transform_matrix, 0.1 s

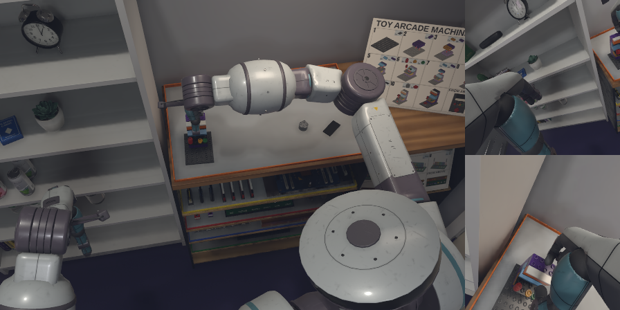R 802 55 140, -11 5 -99, 90 -42 -12, 28, tips 24 25 134, 24 92 135, 9 54 93. L 561 473 274, 0 0 -100, -100 0 0, 119, tips 21 14 152, 30 -130 154, 6 -130 154. Camera 28 340 1183, 49 -26 -83, -47 -88 0
right matrix: 0.422 0.900 -0.107 0.802 0.906 -0.420 0.045 0.055 -0.004 -0.116 -0.993 0.140; gripper: 0.028; thumb: 0.024 0.025 0.134; index: 0.024 0.092 0.135; middle: 0.009 0.054 0.093
left matrix: 0.000 -1.000 -0.001 0.561 -1.000 0.000 -0.001 0.473 0.001 0.001 -1.000 0.274; gripper: 0.119; thumb: 0.021 0.014 0.152; index: 0.030 -0.130 0.154; middle: 0.006 -0.130 0.154

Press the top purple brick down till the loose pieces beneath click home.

right matrix: 0.422 0.900 -0.109 0.800 0.907 -0.420 0.045 0.056 -0.005 -0.118 -0.993 0.137; index: 0.025 0.091 0.135; middle: 0.009 0.055 0.092
left matrix: -0.001 -1.000 -0.001 0.561 -1.000 0.001 0.000 0.473 0.000 0.001 -1.000 0.274
